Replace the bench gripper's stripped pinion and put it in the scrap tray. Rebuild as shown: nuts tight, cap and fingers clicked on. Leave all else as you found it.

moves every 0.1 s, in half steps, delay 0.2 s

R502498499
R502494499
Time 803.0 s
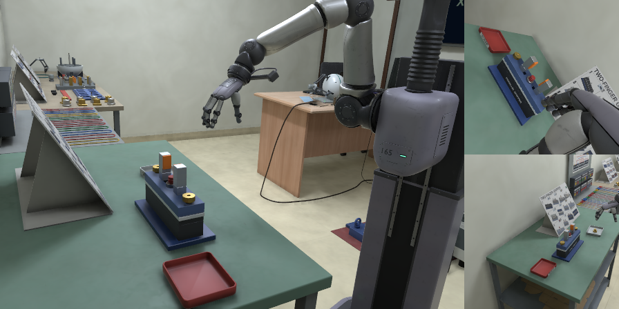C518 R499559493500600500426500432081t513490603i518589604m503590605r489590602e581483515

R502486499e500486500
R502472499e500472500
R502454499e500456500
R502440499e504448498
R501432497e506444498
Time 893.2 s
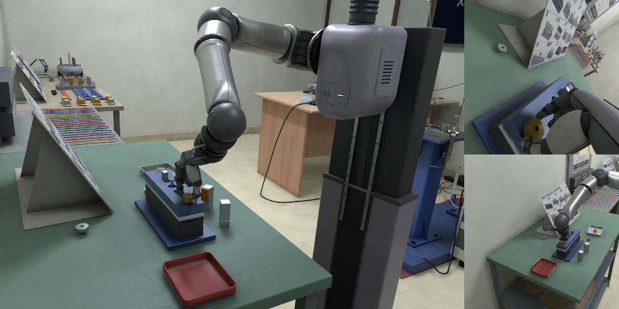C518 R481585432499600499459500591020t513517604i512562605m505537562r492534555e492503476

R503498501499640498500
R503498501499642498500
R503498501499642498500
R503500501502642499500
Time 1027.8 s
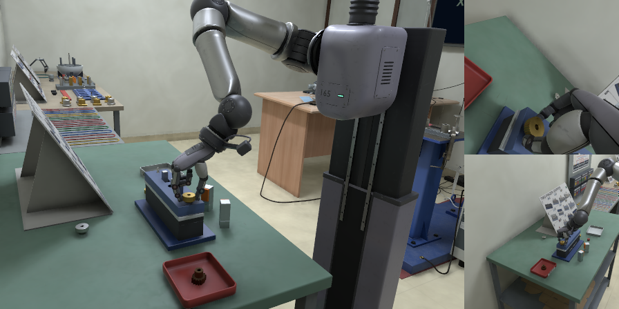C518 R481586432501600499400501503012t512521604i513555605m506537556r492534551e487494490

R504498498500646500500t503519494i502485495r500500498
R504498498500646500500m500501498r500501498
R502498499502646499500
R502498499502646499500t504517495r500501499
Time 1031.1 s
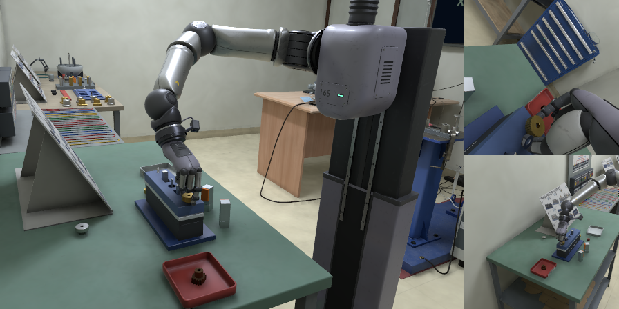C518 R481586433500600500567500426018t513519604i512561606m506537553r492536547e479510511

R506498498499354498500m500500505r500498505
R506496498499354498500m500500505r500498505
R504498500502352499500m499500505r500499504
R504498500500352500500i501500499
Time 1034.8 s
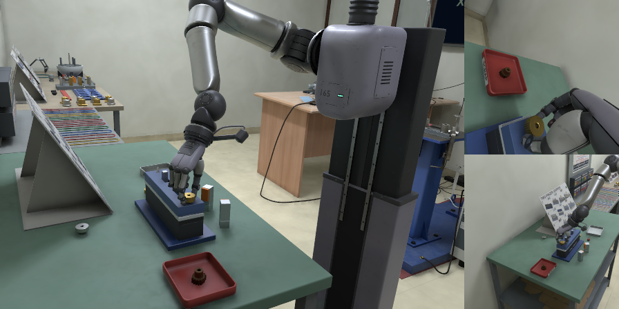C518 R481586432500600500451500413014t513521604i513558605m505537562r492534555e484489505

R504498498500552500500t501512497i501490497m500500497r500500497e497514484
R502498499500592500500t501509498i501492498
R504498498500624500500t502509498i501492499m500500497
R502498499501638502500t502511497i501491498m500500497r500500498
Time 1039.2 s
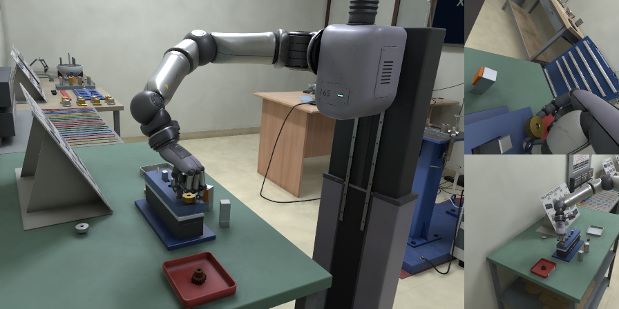C518 R481586432500600499588499453020t511517604i513562605m505537558r492534552e479514506

Rt501500500m500499504
hold
Rt501505500i500496500r500500501
Ri500495500
R504498498501504502500t500505500i500495500
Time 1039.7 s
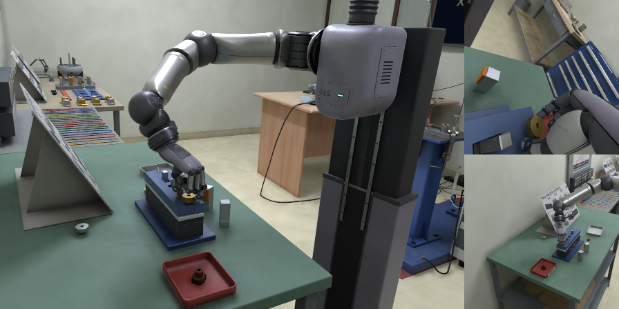C518 R481586432501600500589499454018t512518605i513561605m505536562r492534555e479514506

R502498499501506502500t500505500
R502498499500508500500t500502500i500501500
R502500499500508500500t501513496i502486496m500500499r500500499
R503500501500508500500t503526490i505473490m500500497r500500497
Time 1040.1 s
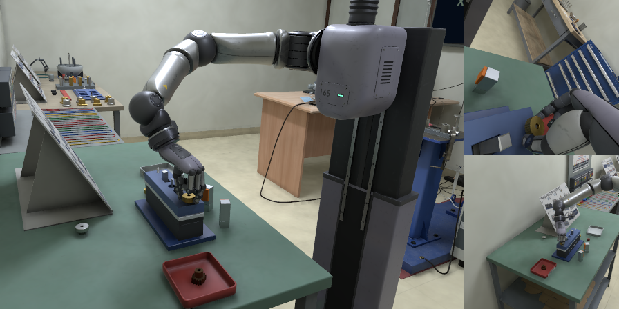C518 R481586432500600500588500452013t513522605i513559606m505536562r492534556e479514506

R503500501500510500500t504535483i506465482
R502498499500514500500m500500497
R502498499500530500500t505535482i507465482m500500497r500500498
R502498499500550500500r500500498
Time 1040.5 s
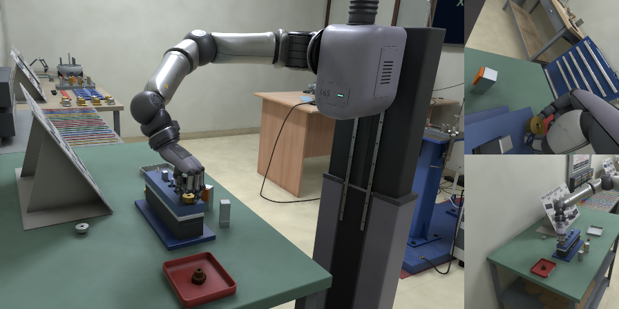C518 R481586432500600500585500448010t512524604i512556605m506536560r492534553e479514507

R502498499500564500500m500500497r500500498
R502498499500568500500
R501498497500552500500t510534483m500500497r500500498
hold
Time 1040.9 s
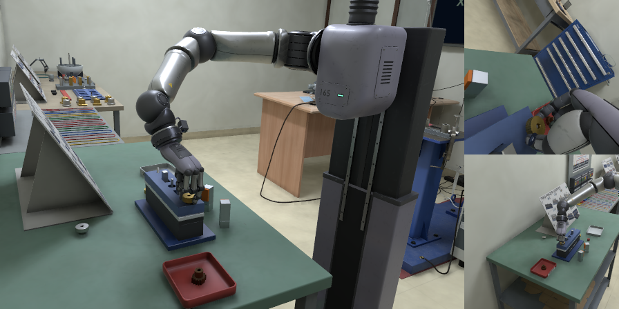C518 R481586433500600500570500428009t508525604i514556605m506536556r492534551e479511513

Rt514534482i505466482m500501498r500500498
hold
R499498498
Rt513535482m500501499r500501499
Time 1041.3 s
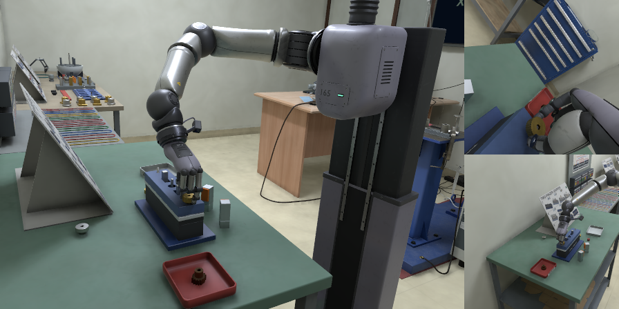C518 R482586432501600500556500417009t507525604i514556605m506537554r492534549e479509515

Rt510528488i503474488
Rt504510498i501490498
R499496498t500499500i500501500m500499501r500499501
Rt500498500i500502500
Rt500497500i500503500
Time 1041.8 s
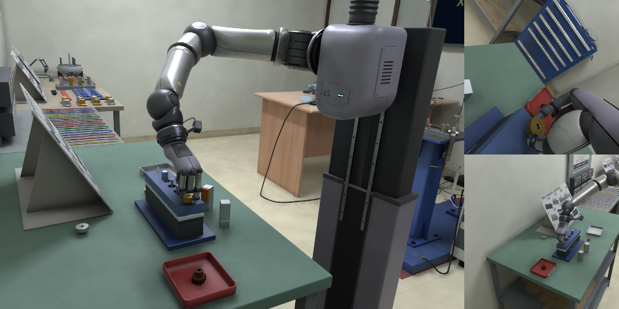C518 R481586432501600500556500417012t508523604i515557606m506538553r492534548e479509515

Rt500496500i500503500
Rt502491500i499508500m500500504r500500503
Rt503492500i498507500m500500505r500500504
Rt504495501i498503500m500499506r500500505
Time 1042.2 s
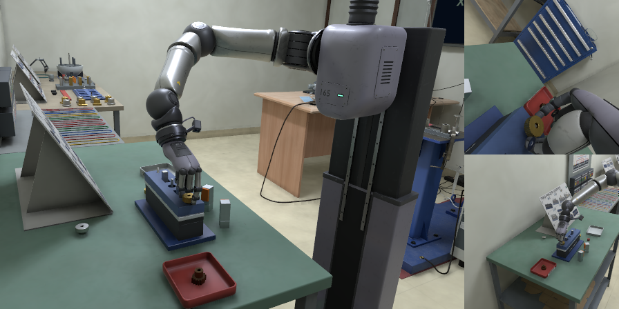C518 R481586432500600500556500417019t508518604i515562606m506537554r492533549e479509515

Ri499499500m500500505r500500504
Rt502500500
R503488501
R503470501500498500500m500500501
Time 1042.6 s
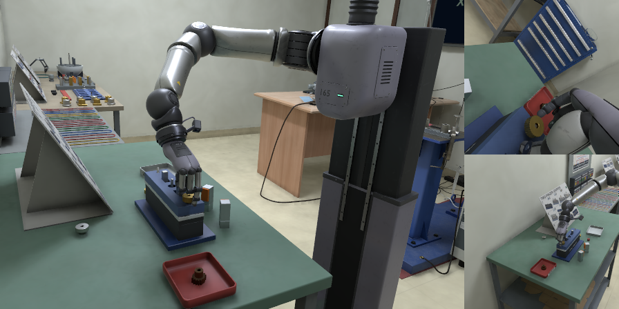C518 R481586432500600500556500417025t512513605i513565606m506536561r492533555e479509515

R498456510500478500500
R489450524500444500500
R479456542500408500500
R471464554500380500500
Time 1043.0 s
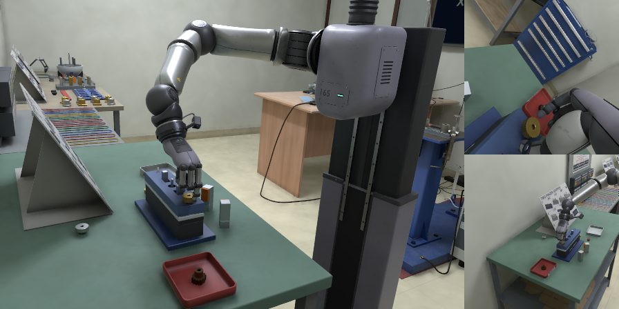C518 R481582433500600500560500420024t512514604i513564606m506536562r492533555e479507516

R468472562500364500500
R468476563500356500500
R468482563500354500500
R467484566502354499500
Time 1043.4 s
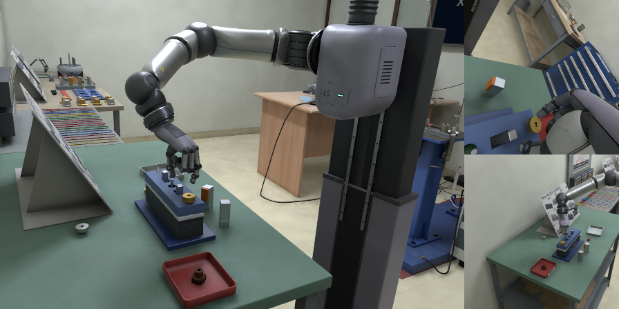C518 R476576441499600500595501470024t512514604i513564606m506536562r492533555e479509509

R467488566502354499500
R465490567503354501500
R465494565503354501500e505468487
R465498565503354501500e503460507
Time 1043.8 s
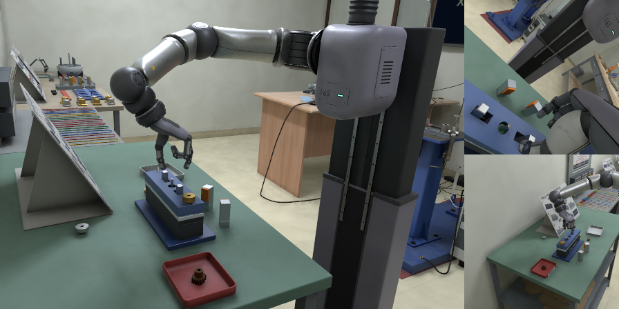C518 R470574453500600498584501554024t512514604i513564606m506536562r492533555e480508502

R465500567503354501500e500454526
R465504567503354501500e498458551
R465508567503354501500
R467512566503354501500
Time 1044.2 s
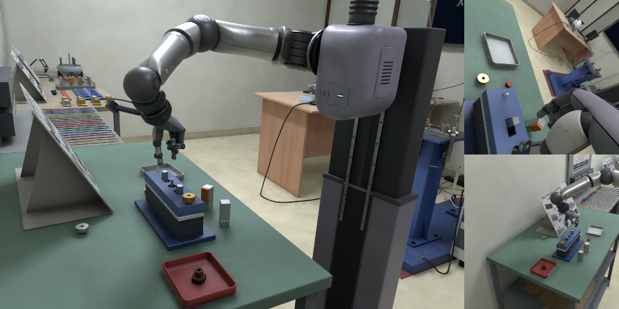C518 R464574462500600499530501595024t512514604i513564606m506536562r492533555e480502505

R467516566503354501500
R469520565501354502500
R468528563501354502500
R468536563500354500500
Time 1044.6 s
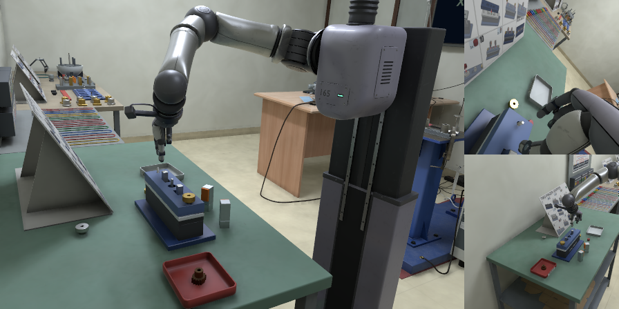C518 R457577474500600500445501584024t512514604i513564606m506536562r492533555e480497520

R470550563501356502500
R469566561501356502500e550554659
R473582555501370502500
R478592546501396502500
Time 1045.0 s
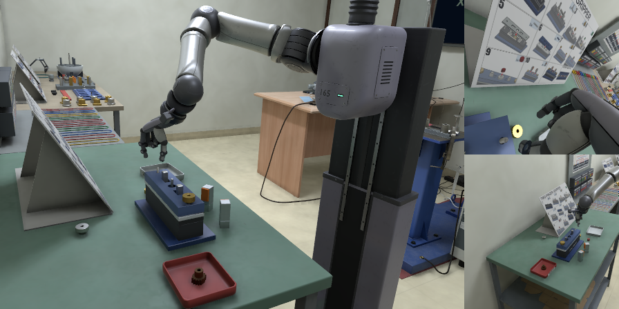C518 R452584484501600500402501521024t512514604i513564606m506536562r492533555e485500543

R485590532499428503500
R492582521501456502500
R496560510
R500536504500490500500
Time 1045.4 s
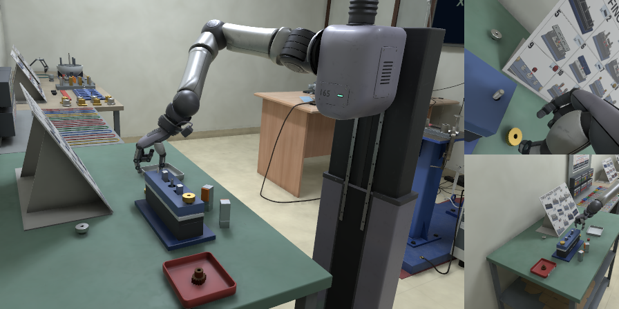C518 R449596489500600500403500475024t512514604i513564606m506536562r492533555e489507553

hold
hold
hold
hold
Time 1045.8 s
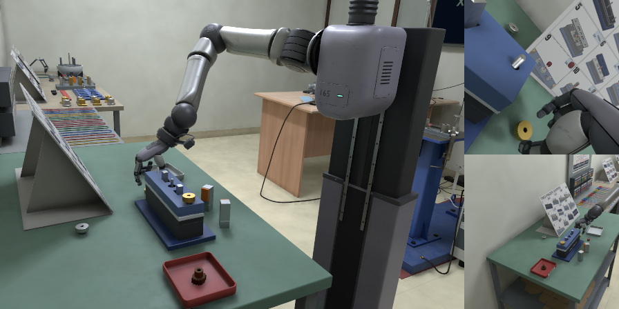C518 R449603490500600500405500469024t512514604i513564606m506536562r492533555e488508552

R500512500
R500526500
R500534500
R501534497
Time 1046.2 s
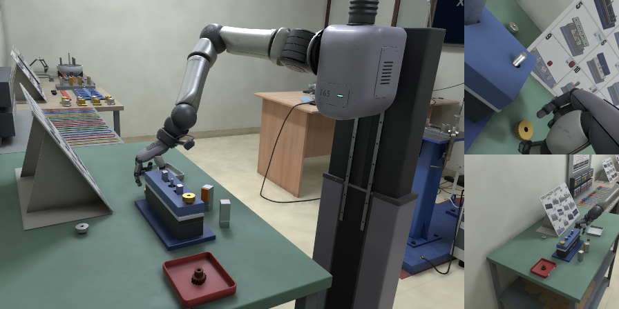C518 R449604491500600500405500469024t512514604i513564606m506536562r492533555e487509551

R501522497
hold
hold
R502500499
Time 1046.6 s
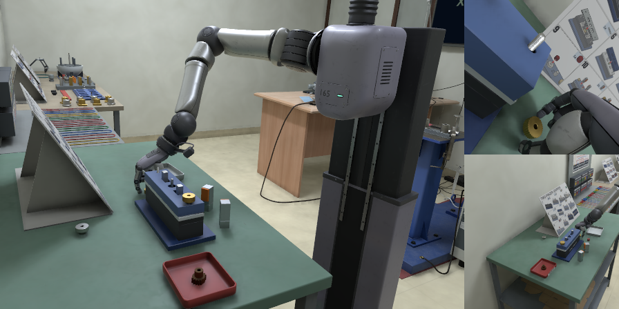C518 R448609490500600500405500469024t512514604i513564606m506536562r492533555e486510548

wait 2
Rt501505500i500494500
hold
Rt500505500i499494500
Rt500504500i500494500
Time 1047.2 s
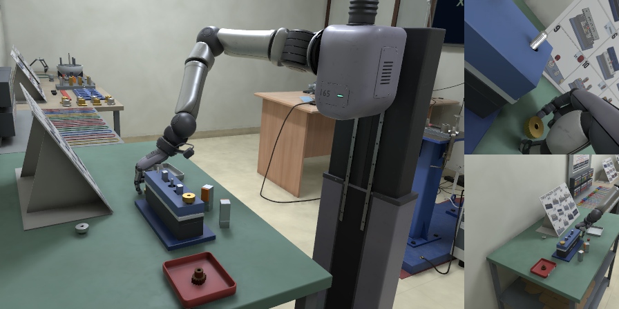C518 R448609490500600500405500469018t513518604i513559606m506536562r492533555e486510548

Rt500504500i500494500
Rt500504500i501493500
Rt500502500i500496499
Rt500507498i501491497m500500499r500501499
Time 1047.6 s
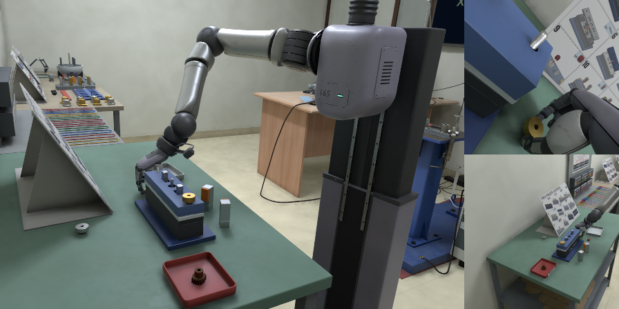C518 R448609490500600500405500469014t513520605i513555606m506536562r492533555e486510548

Rt501513497i502486495m500500497r500500498
Rt501515496i502486495r500500497
R502490499t501516496i502486496m500500497
R502474499m500500497r500500498
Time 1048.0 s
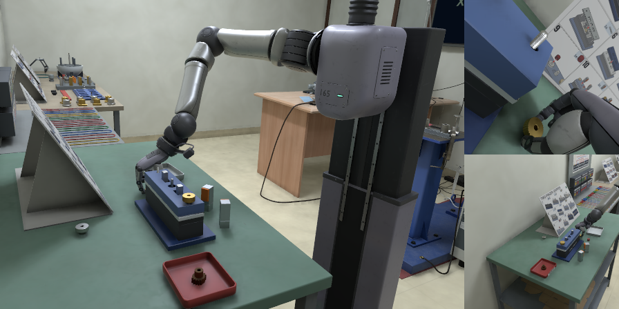C518 R448609490500600500405500469013t513520604i513554605m506537560r492534553e486510548

R503448497r500500498
R505422491500496500500m500500497r500500498e524478542
R513400479500490500500e531478548
R520386465500482500500m500500497r500500498e533482547
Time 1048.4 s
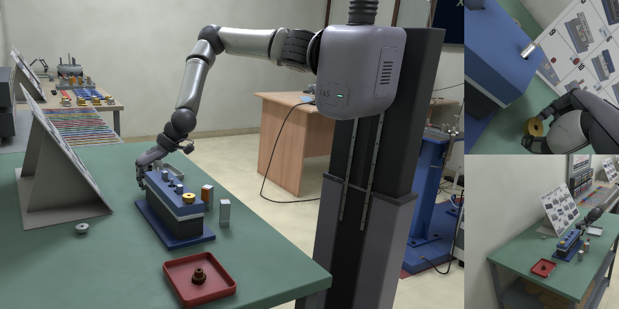C518 R449601490500600500405500468012t513521604i513554606m506537556r492534550e487508551

R529388451500474500500
R534396438500468500500
R537418434500466500500m500501499r500501499
R537442434500466500500
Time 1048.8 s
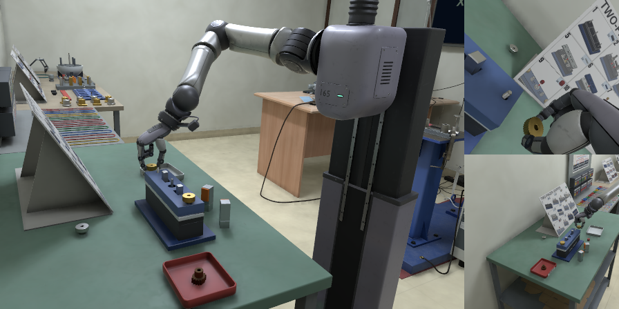C518 R453584483500600500410500456012t513521604i513554606m506537554r492534549e492505557

R530470444500472500500
R522498460500480500500
R514512477500488500500r500501499
hold
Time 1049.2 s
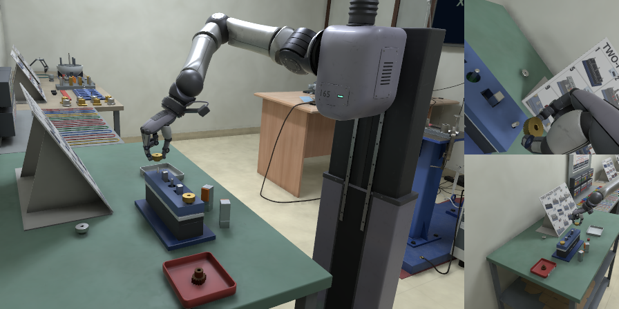C518 R457580475500600500418500443013t513521604i513554606m506538553r492535548e490500554

R504506494
hold
hold
hold
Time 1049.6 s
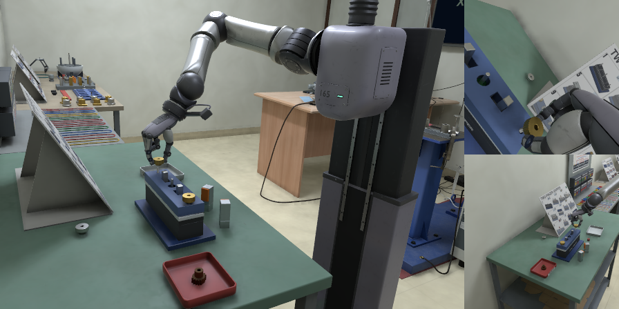C518 R458581474500600500419500442013t513521604i513554606m506538553r492536547e489500552

R499500498
R499502498
R499506498
R501508497
R502512499
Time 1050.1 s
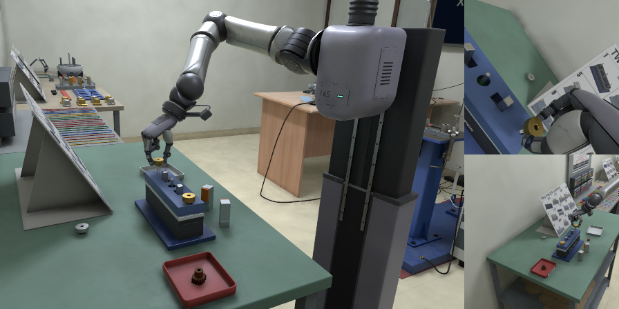C518 R457582474500600500419500442013t513521604i513554606m506538553r492536547e489500552

R502512499
R502510499
hold
hold
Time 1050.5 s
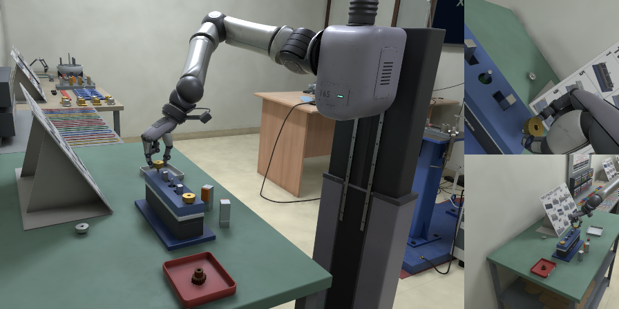C518 R457583474500600500419500442013t513521604i513554606m506538553r492536547e488500551

hold
hold
R502504499
R502510499
hold
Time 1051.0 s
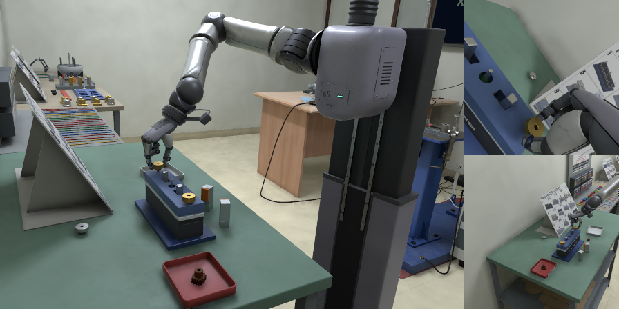C518 R457584473500600500419500442013t513521604i513554606m506538553r492536547e488500550

R502506499
hold
hold
R503500501500502500500t502515496i503483494r499501500
R503500501500506500500t502516496i503482494
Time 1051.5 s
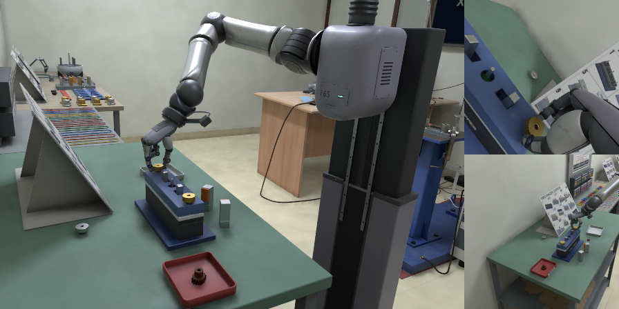C518 R457585473500600500419500442013t513521604i512554606m506538553r492536547e488500550

R504500500500510500500
R504500500500522500500t501517495
R504502500502558499500
R503502501502596499500
R503500501502626499500e461496404
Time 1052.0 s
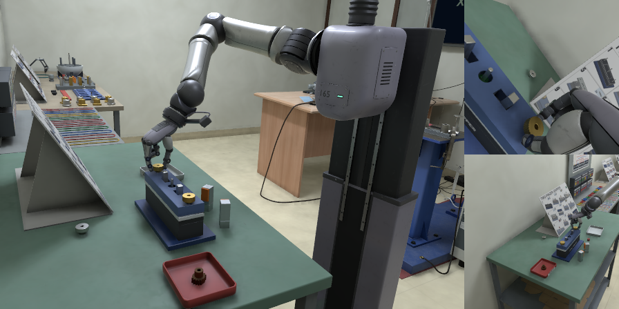C518 R457585474500600499413500451012t513522604i512555606m506538553r491536547e487501548

R503500501501640502500
R503500501501646502500
R504500498501646502500
R504500498501646502500
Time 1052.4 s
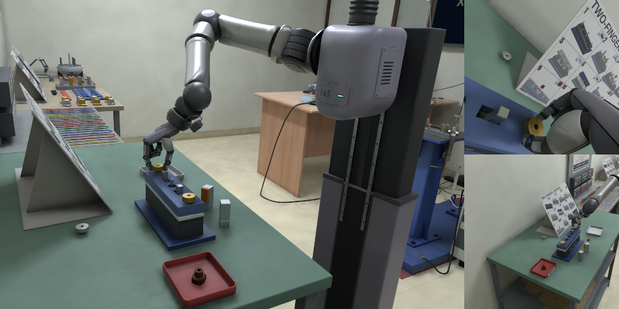C518 R457585474501600500400501510012t512521604i513554606m506538553r491536547e481500533

R503500497500646500500
R503500497502646499500e492534425
R503500497502646499500
R503500497502646499500t506518495
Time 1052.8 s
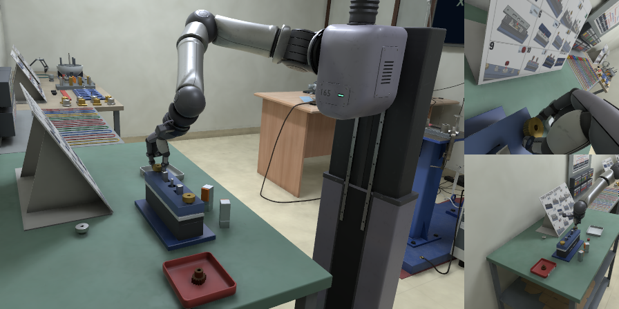C518 R458585474500600499437501578013t510520604i513553606m506538553r491536547e479502518

R501500497500646500500
R501500497500648500500
R499500498500648500500
R499500498500648500500
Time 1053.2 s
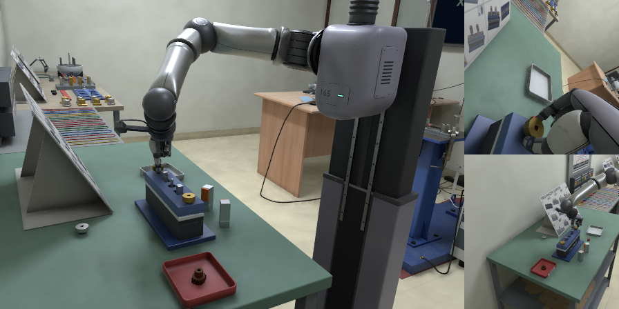C518 R458585474500600500510500599013t511521604i513554606m506538553r491536547e479508511

R497500499500646500500
R497500499498646501500
R496500500498648501500
R496500502498648501500
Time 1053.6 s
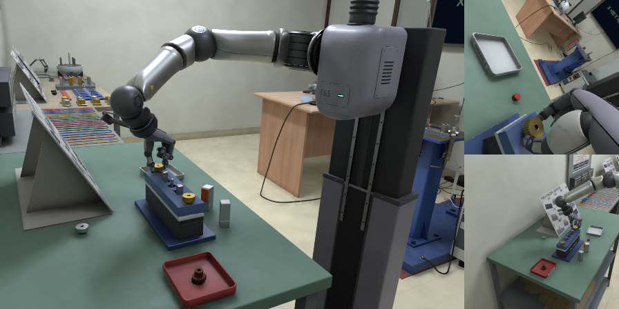C518 R458585474500600500578500563013t511521604i513554606m506538553r491536547e479513513

R496500502500648500500
R495500504500648500500
R497500503500648500500
R497500503498650501500
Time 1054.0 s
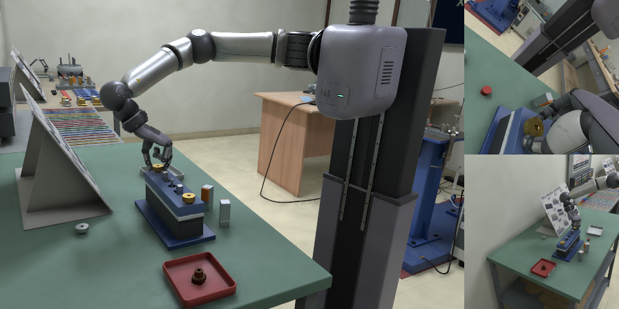C518 R458585473500600500599500489013t512521604i513554606m506538553r491536547e479513526

R497500503498650501500
R498500505498650501500
R500500504498642501500e548496603
R502498504496604502500t504515496
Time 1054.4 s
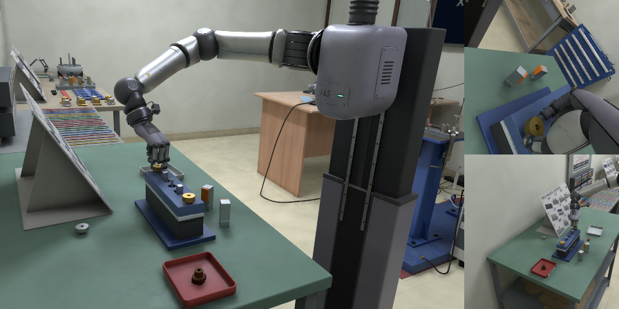C518 R458585473500600501561501421012t512522604i512555606m506538553r491536547e484511544

R501498502
hold
R501500502498508501500
hold
